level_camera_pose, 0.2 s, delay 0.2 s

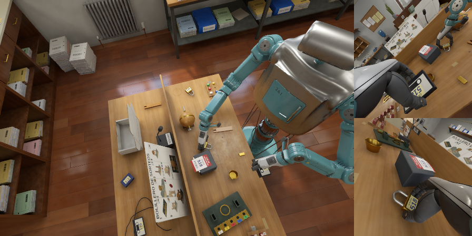R 63 1295 441, 12 99 -7, -45 -1 -89, 45, tips 15 20 124, 21 79 125, 4 80 125. L 344 1089 243, 0 100 0, 97 0 23, 59, tips 15 -7 125, 21 -81 125, 4 -81 125. Base. Camera 1311, -9 89 45, 100 10 0
R516824360512599493455499411045t500500500i500500500m500500500 L586772311500600500597500523059t500500500i500500500m500500500 B500500500

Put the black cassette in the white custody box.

R516812361513599494455500411029t502524494i499483497m500490498 L586772311500600500597500523044t501479498i499515498m500507499
